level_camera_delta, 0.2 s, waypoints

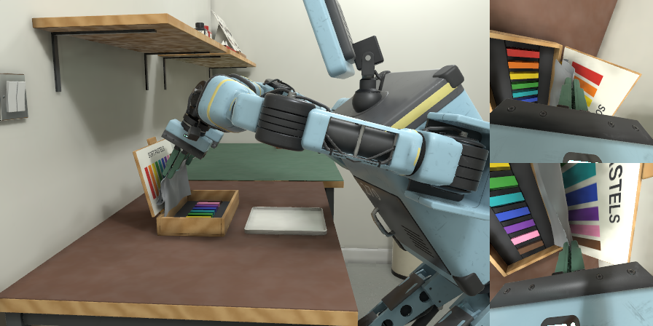R -172 205 1336, -51 86 5, -86 -51 7, 3. L -191 204 1128, -51 86 5, -85 -51 9, 3. Base. Camera 1152, 0 16 99, 100 2 0

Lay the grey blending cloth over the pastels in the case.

R516546498500500501503 L516546498500500501502 B500500500
